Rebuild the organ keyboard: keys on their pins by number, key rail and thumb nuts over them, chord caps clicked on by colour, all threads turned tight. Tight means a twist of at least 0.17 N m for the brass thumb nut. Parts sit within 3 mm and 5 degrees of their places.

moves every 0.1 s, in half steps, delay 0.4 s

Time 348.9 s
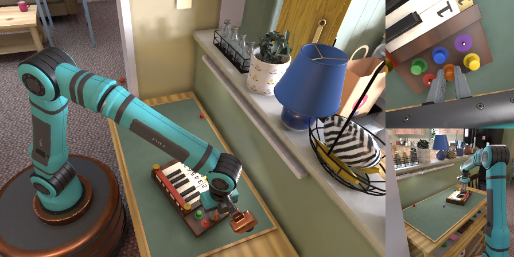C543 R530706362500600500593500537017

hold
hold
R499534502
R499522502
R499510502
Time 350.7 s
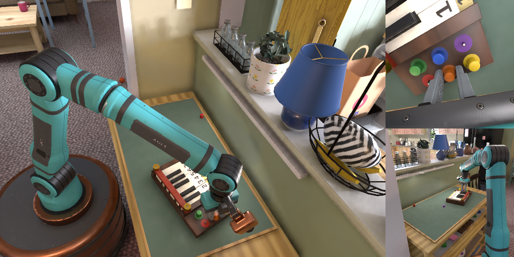C543 R530707362499600500593501537024

R496458507
R491464515
R480472540
R469470563
R455470592
R446470612500500500505
R437478626
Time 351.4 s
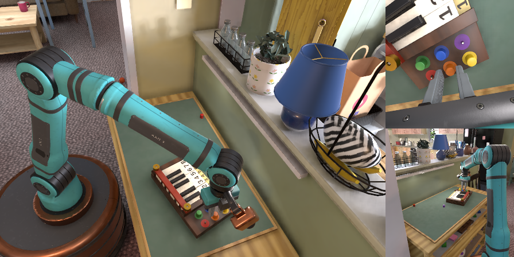C543 R529700363499600500593500537024

R434484631
R434490631
R436496632
R436500632
R436506632
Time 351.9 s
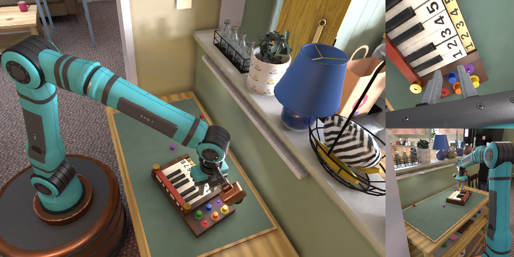C543 R519694383500600500593501537029

R434510631
R434516631
R435520629
R438528624
R448534609503500499500
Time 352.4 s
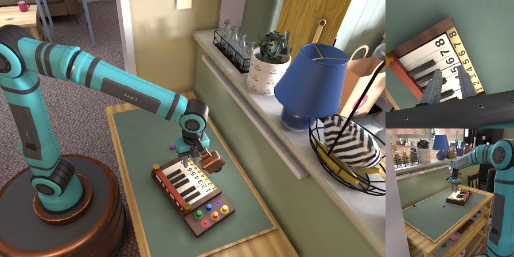C543 R506694411499600499593501537029

R459538587
R473532556
R483526532
hold
R497508505
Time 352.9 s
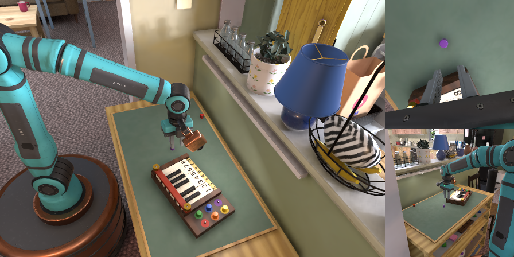C543 R493699436500600500593500537029

hold
hold
R498514499
R498528499
R498540499
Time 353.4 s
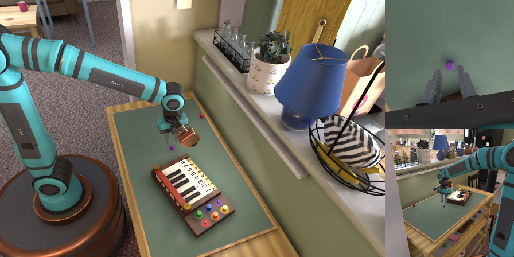C543 R490703442500600500593500537029

R499540502
R497536501
R497530501
R498520499
hold
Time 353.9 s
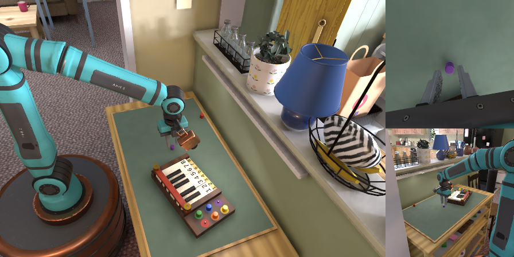C543 R490708442500600501593500537029

hold
hold
R497500501498500499472
hold
hold
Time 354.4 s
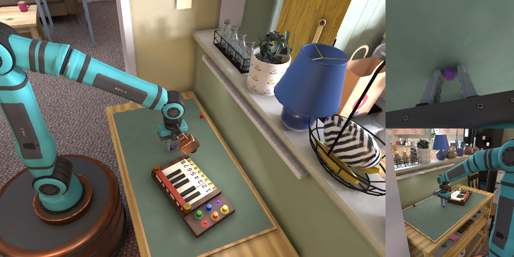C543 R490712442500600501593500537029

R500502500
hold
hold
hold
hold
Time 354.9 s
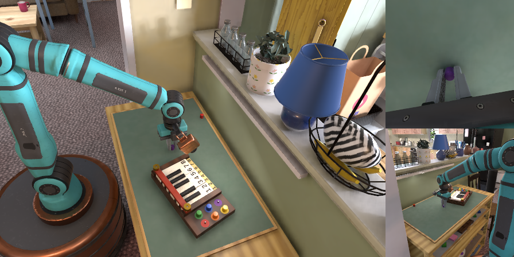C543 R490712442500600500593500537016

R498502499
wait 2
R498482499
R499466497
R504456490
R511460478
R529462452
R547458423
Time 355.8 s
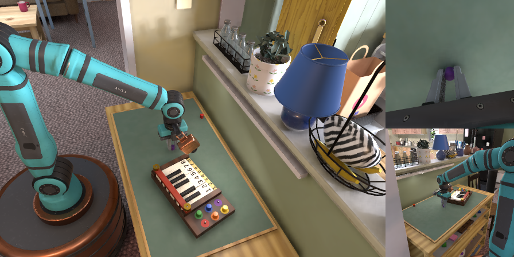C543 R490711442500600500593500537016

R564458399
R570462386
R573472380
R574478379
R575484377
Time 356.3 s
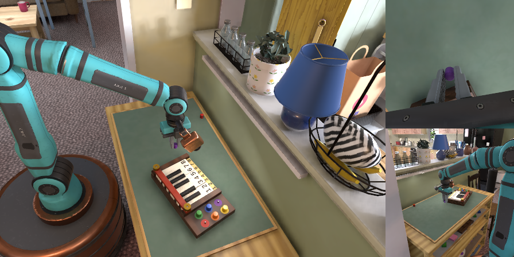C543 R496702433500600500593500537016

R576490375
R576496375
R576502375
R577510378
R575518382
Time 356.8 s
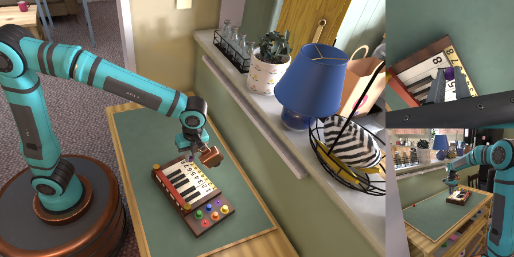C543 R512696408500600500593500537016

R561526399
R548532421
R526530453
R514526478
hold
